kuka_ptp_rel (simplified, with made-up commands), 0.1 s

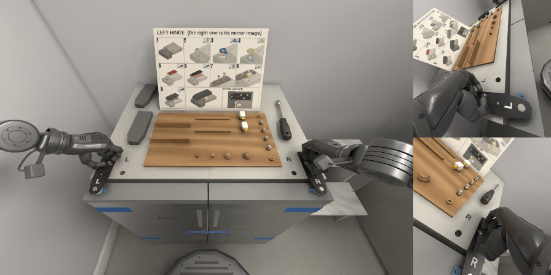R joints 99 86 -106 133 47 -55 59, 410 -321 7, 5 0 -100, 100 5 5, 6, tips 18 31 106, 19 62 108, 6 43 72, -10 40 62, -22 39 57. L joints 96 84 -101 114 109 -45 -37, 414 309 8, 3 -4 -100, -55 83 -5, 7, tips 18 -31 107, 18 -62 108, 6 -43 73, -10 -40 63, -21 -39 56. Torso joints 222. Base. Head 0 43. Camera 127 0 466, 65 0 -76, 0 -100 0

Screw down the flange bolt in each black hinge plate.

R: PTP_REL {A1 -0.06, A2 0.40, A3 0.61, A4 -2.61, A5 9.16, A6 3.35, A7 -14.01}
R: GRIP(7.1)
L: PTP_REL {A1 -0.24, A2 0.79, A3 0.06, A4 2.75, A5 -8.79, A6 0.93, A7 12.75}
L: GRIP(6.6)
L: SET_ring({ring_x 0.4, ring_y 0.3, ring_z 1.2})
L: SET_little({little_x -0.2, little_y -0.2, little_z 1.0})
